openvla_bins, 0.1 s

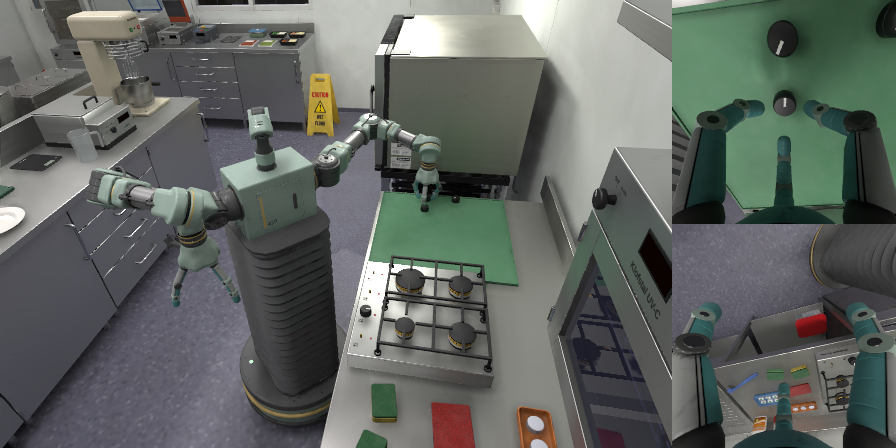R -309 155 1034, 5 80 60, 84 -35 41, 142, tips 0 -82 147, 71 41 147, -71 41 147. L 381 -109 1805, 5 80 60, 98 -16 14, 51, tips 0 34 147, 29 -17 147, -29 -17 147. Base. Camera 1080, -5 -80 -60

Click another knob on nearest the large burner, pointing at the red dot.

128 128 128 128 128 128 255 128 128 128 128 128 128 128 128 128 128 133 132 128 128 128 92 128 128 128 128 128 128 128 128 128 128 128 128
